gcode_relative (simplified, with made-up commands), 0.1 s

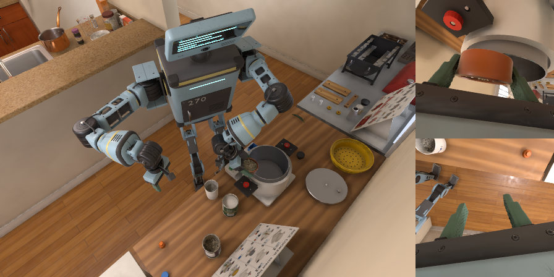R 441 -324 310, 0 0 -100, 71 -70 -1, 62. L 460 74 205, 33 58 -75, -90 43 -7, 81. Base. Camera 982 -255 1209, -60 16 -79, 34 94 -7

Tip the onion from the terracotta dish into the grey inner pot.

T2 G91 G1 X-0.5 Y2.7 Z3.1 A-6.9 B-0.9 C0.0 S74.8
